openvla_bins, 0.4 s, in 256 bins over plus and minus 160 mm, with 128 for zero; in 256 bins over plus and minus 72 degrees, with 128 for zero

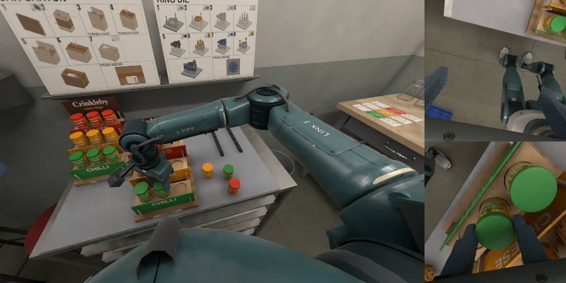R -169 140 462, 0 73 69, -90 -29 31, 43. L -353 49 178, 0 73 68, 96 -18 19, 110. Base. Head -15 43. Camera 550, 0 -73 -68

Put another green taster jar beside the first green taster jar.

128 128 128 128 128 128 129 128 128 128 128 128 128 255 128 128 128 128 128
